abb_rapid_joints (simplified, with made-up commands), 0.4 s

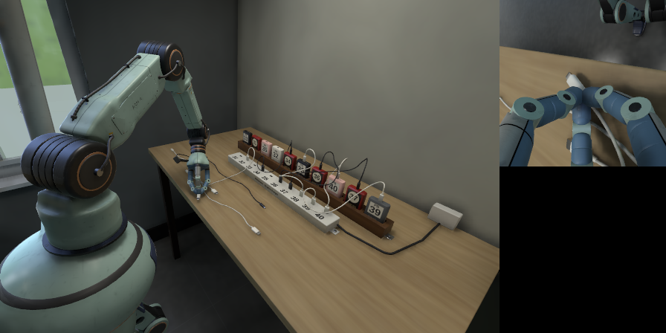R joints -37 53 94 -21 73 -10, 331 169 27, -33 -63 -71, 33 62 -71, 0, tips 0 -8 148, 6 3 146, -6 2 147. Torso joints 314. Base. Camera 25 -559 556, 53 70 -48, 81 -59 3
MoveAbsJ [-37.2,52.7,94.4,-20.7,73.0,-9.9], v10, fine, tool0;
g_MoveTo 0.0;
Set_thumb [0.0,-7.8,147.6];
Set_index [6.4,3.2,146.4];
Set_middle [-6.2,2.2,147.2];
Set_torso [314.3];
Set_base [0.0,0.0,0.0];

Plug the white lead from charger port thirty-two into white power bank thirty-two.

MoveAbsJ [-37.4,47.7,95.9,-20.2,76.4,-11.1], v150, fine, tool0;
Set_thumb [0.0,-0.1,143.8];
Set_index [-1.6,-0.4,142.0];
Set_middle [2.9,-1.9,142.1];
